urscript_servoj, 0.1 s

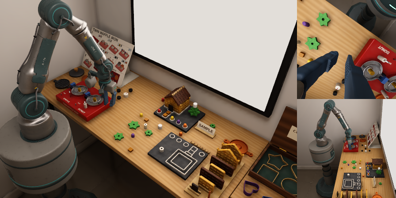R joints 2 24 131 2 25 -25, 423 -7 127, -1 2 -100, -36 93 2, 24. Torso joints 271. Base. Camera -216 -1058 1139, 52 57 -63, 74 -67 0
servoj([0.0297, 0.4211, 2.2926, 0.0407, 0.4375, -0.4339])
rq_move(186)
set_torso([0.271])
set_base([0.000, 0.000, 0.0000])

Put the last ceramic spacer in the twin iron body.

servoj([0.1464, 0.4655, 2.2063, 0.0203, 0.4768, -0.6887])
set_base([0.000, 0.000, -0.0002])
